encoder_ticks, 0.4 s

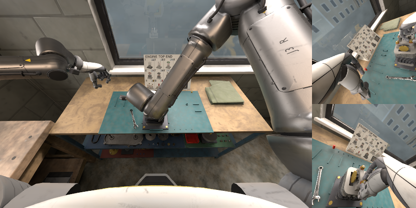R joints 116 23 -115 132 63 -77 158, 494 32 209, 3 -1 -100, 94 -35 3, 2, tips 17 37 122, 19 63 123, 7 47 70, -11 45 62. L joints 85 89 -89 129 77 -40 31, 581 289 296, 0 0 -100, -81 58 0, 13, tips 16 -30 123, 18 -72 124, 7 -47 80, -11 -44 71. Torso joints 824. Base. Head 0 50. Camera 133 5 668, 64 0 -77, 0 -100 0
3364,2307,736,3546,2770,1168,3847,2,17,37,122,19,63,123,7,47,70,-11,45,62,3017,3063,1030,3520,2921,1595,2404,13,16,-30,123,18,-72,124,7,-47,80,-11,-44,71,824,0,0,2048,2047,2617

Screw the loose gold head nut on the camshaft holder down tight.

3323,2436,635,3585,2382,1384,3540,5,17,34,122,19,66,123,7,47,72,-11,45,63,3016,3064,1030,3519,2923,1597,2401,13,16,-30,123,18,-72,124,7,-47,80,-11,-44,71,824,0,0,2048,2047,2617
